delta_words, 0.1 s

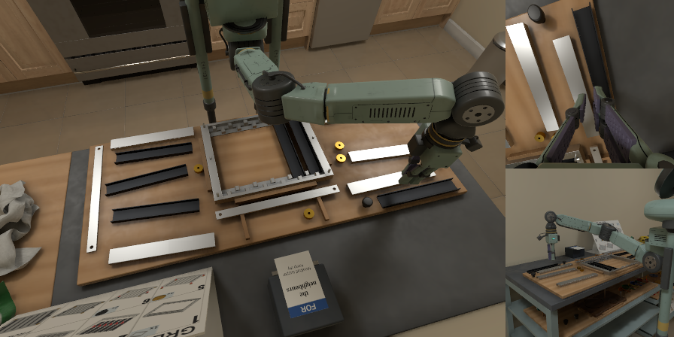R 374 586 365, 1 100 1, -3 1 -100, 12. Base. Camera 1556, -1 84 55, 100 1 0

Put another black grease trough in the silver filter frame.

R right 46 down 1 near 21 tipnear 1 ccw 11 B500500500
